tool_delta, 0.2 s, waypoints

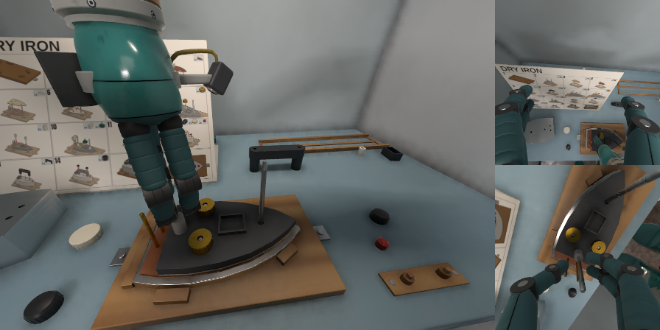R -87 128 139, 0 100 -4, 59 -4 -81, 25, tips 0 -22 146, 12 21 146, -12 21 147. L -241 -177 312, -1 86 51, 99 -6 13, 126, tips 0 75 145, 12 -74 147, -12 -74 147. Base. Head -8 32. Camera 226, 0 53 85, 100 0 0

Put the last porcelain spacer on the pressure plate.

R500500488500500500502t500500500i500501501m500500500 L500500500 B500500500 E500500
